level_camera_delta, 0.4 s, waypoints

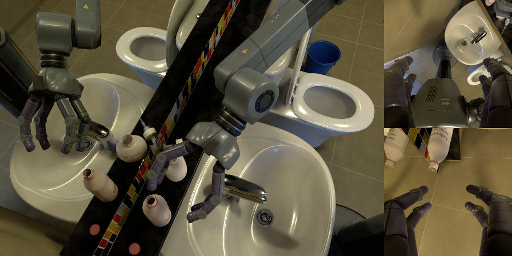R -59 594 161, -60 51 -62, 79 22 -58, 84, tips 22 -53 176, 22 51 176, -22 51 176, -22 -51 176. L 299 333 7, 0 100 0, -37 0 93, 151, tips 22 88 176, 22 -88 176, -22 -88 176, -22 88 176. Camera 856, -4 88 48, 100 4 0

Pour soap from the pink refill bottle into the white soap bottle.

R489500479491504522500t500502500i500501500m500501500r500499500 L500500500
